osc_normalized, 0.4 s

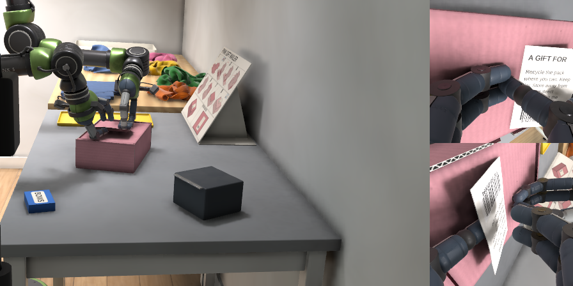R 445 -22 893, 27 79 -55, 2 57 82, 20, tips 0 -19 145, 12 17 146, -12 18 147. L 481 63 871, 2 -52 -86, -3 -86 52, 0, tips 0 6 144, 12 0 144, -12 0 144. Base. Camera 795 -1470 1284, -3 96 -28, 100 6 7

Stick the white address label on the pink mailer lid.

[-0.001, -0.007, 0.003, 0.000, 0.000, 0.000, 0.70, 0.000, 0.006, 0.005, 0.000, 0.000, 0.000, 0.000, 0.000, 0.000, 0.000, 0.000, 0.000, 0.000, 0.000, 0.000, 1.00, 0.000, -0.010, -0.004, 0.000, 0.006, -0.003, 0.000, 0.006, -0.003, 0.000, 0.000, 0.000]
